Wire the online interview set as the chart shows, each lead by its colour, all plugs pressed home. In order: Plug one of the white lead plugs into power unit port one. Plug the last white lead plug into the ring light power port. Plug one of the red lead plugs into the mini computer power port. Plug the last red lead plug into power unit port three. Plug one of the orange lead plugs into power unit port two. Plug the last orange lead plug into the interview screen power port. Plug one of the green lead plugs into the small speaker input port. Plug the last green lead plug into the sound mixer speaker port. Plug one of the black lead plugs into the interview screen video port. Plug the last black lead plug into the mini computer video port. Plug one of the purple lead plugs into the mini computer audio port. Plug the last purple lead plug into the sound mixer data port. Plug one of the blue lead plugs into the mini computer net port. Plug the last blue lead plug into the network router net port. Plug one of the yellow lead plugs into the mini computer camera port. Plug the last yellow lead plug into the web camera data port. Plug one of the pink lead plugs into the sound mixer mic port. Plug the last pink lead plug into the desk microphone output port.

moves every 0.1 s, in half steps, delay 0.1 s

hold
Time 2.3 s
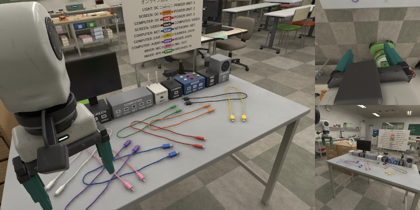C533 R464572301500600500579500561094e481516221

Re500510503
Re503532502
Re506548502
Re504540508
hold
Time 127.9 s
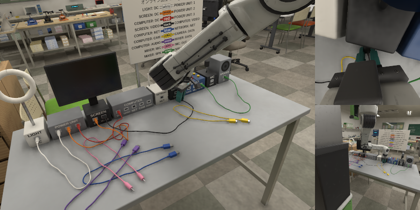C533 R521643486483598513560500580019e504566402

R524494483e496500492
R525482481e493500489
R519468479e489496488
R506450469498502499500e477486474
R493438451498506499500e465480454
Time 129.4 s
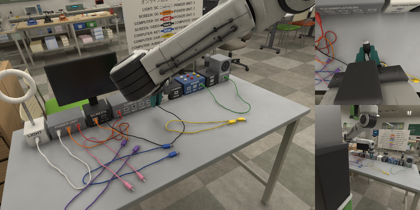C533 R486624445487598517580500560019e485548356

R384506485502516501500
R392510504502516501500
R415522517500512500500
R443534521500506503500
R470538522500502503500
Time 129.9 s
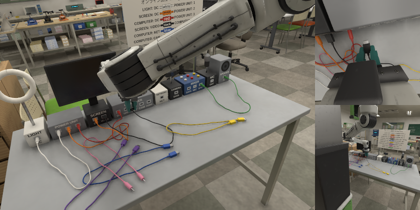C533 R459628444490598519587499549019e483544355

R487534520
R495526516
R497518510
hold
hold
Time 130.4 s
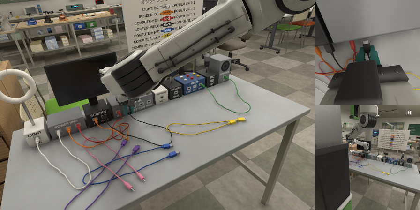C533 R456635448489597519588500548019e484549362

hold
R500500500
hold
R501500506500502500500
R500498510
R498498512
R497498510
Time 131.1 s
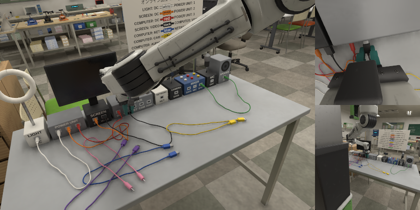C533 R456635449489597520588500548019e484549363

R495500509e496492512
R495500509e496494512
R494498511
R494498511
R492500514
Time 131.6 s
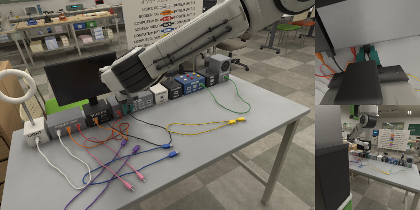C533 R455635451490598519588500548019e484548366

R492500517
R492500517
hold
R497500508
R498500506
R499500504
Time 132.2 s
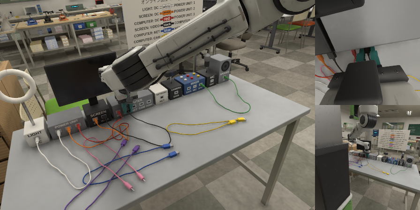C533 R454635452490598518588500547019e484548368

hold
hold
R500500503502500501510
R500500500502500501512
hold
hold
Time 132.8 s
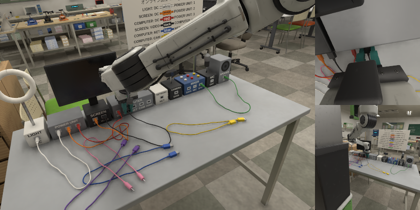C533 R454635452489598519588501547024e484548367

hold
R501496498
R504484495
R504470485501502498500
R504466462501512498500
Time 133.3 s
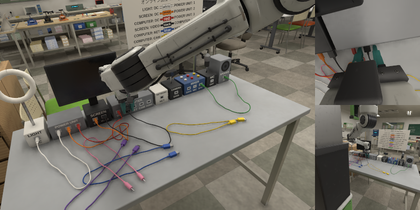C533 R455633451489597519588501547031e483548366

R504468437498524499500
R501480412498538499500e503478416
R499492392498550499500
R498500384500554500500
R499502385500554500500
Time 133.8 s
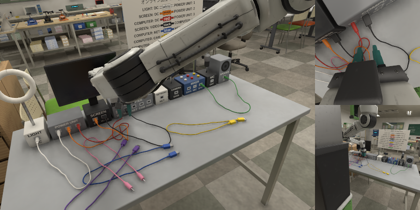C533 R455627430496598521598500518031e484543347

R500508390498550499500
R499514402498546499500e524494440
R500518423498538499500
R499516443499528502500
R500514464499518502500
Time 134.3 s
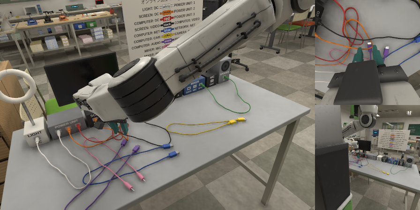C533 R455630406505598521598500478031e491542328

R501508480500510500500
R501504493
hold
hold
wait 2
R502514501498498499493
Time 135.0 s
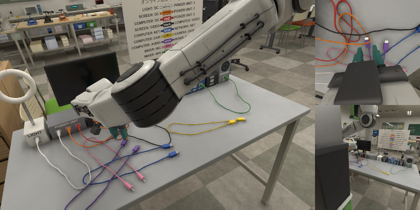C533 R455632402506598520596500472031e493543326

R502528504498496499500
R503540505500496500500
R502540504500496500500
R503536502
R502528501
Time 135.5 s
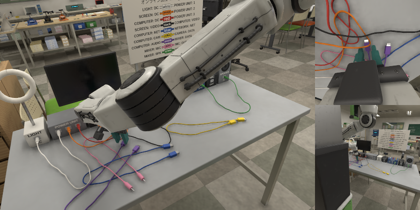C533 R455640403506598520597499474024e494548329

R500516500
R500504500
hold
R500498500499500502476
hold
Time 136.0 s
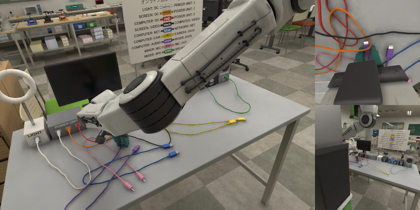C533 R455643403506598520597499475024e494550330

hold
hold
hold
hold
hold
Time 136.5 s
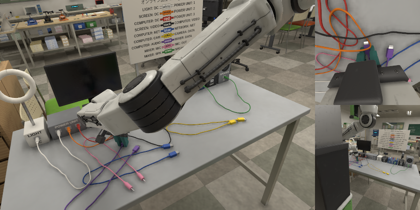C533 R455643403505598519597500475016e494550330

hold
R500500497
R497498485e500494490
R493496474e504492482
R492484471e506486477
R496468479501498498500e504480475
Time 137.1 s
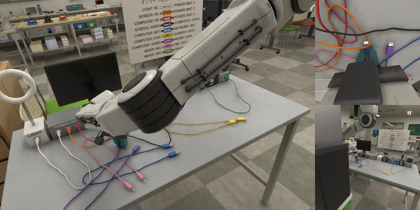C533 R454643400505598519597500475016e494549328

R504448501500492500500e496470479
R516432528500486500500e489464488
R533432562500476500500e481468505
R545444584501468498500e476478524
R557464599500464500500
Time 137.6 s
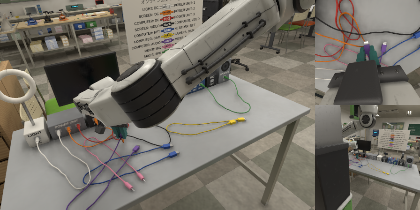C533 R457629404503598520599500485016e493542325

R560480604500464500500
R561492607500464500500
R560496608501462498500
R560498608503462500500
R558500607502464501500e485524596
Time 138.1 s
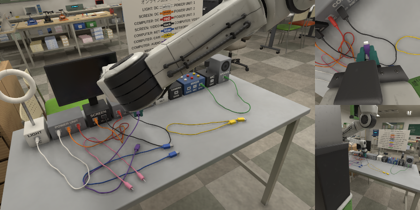C533 R472624431496598520598500518016e487544340

R550504604500466500500e489522601
R543510598500468500500e497524600
R526524580500476500500
R511534557502486501500
R498538534
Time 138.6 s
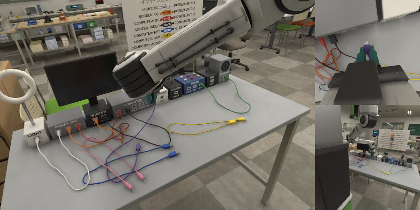C533 R484627457491598518589500545016e485551365

R493532522
R493524515500500500500
R494516508
R498506503
hold
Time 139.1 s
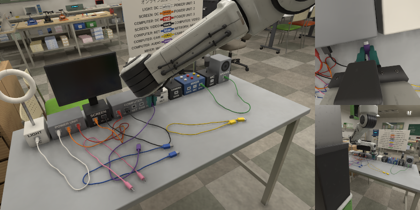C533 R483635463490598519588500547016e487555372

hold
R500500500
hold
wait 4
R502500504
R503498510
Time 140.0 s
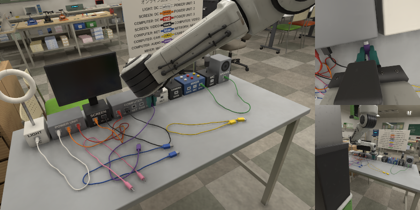C533 R483635463490598519588500547016e487555372

R501498511
R497498510
R495500509
R495500509
R495500509
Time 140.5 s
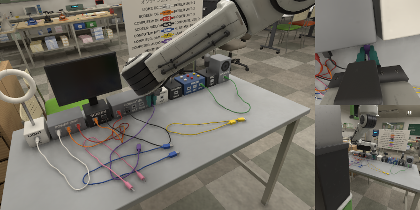C533 R483635466490598519588500547016e488555375

R494500511
R493500512
R493500515
R492500514
R494500511
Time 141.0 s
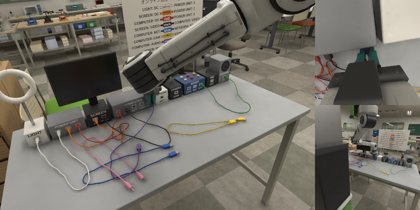C533 R482635468490598518588500547016e488555377

hold
R498500503
R499500502
hold
hold
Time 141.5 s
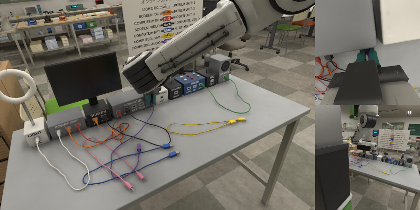C533 R482635468490598518588500547016e488555377

hold
R500500500502500501510
R500500500502500501512
hold
hold
hold
